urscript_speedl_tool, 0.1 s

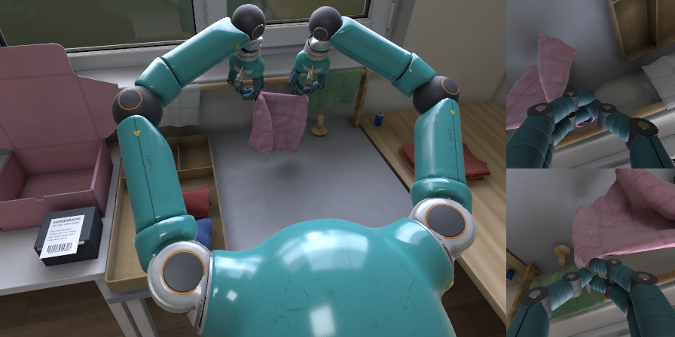R 141 478 892, -8 91 41, -98 -13 12, 0, tips 0 -6 143, 12 7 146, -12 5 145. L -23 466 854, -5 92 39, -95 -17 27, 0, tips 0 4 143, 12 -3 145, -12 -6 146. Base. Camera 721, 0 65 76, 100 0 0

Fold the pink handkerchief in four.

speedl(in_tool([-0.013, -0.024, -0.044, 0.01, -0.06, 0.06]), a=5) # right
rq_move(255) # right
set_thumb([0.000, 0.000, 0.000]) # right
set_index([0.000, 0.000, 0.000]) # right
set_middle([0.000, 0.000, 0.000]) # right
speedl(in_tool([-0.021, -0.003, -0.048, -0.07, -0.03, -0.20]), a=5) # left
rq_move(255) # left
set_thumb([0.000, 0.000, 0.000]) # left
set_index([0.000, 0.000, 0.000]) # left
set_middle([0.000, 0.000, 0.000]) # left
set_base([0.000, 0.000, 0.00])
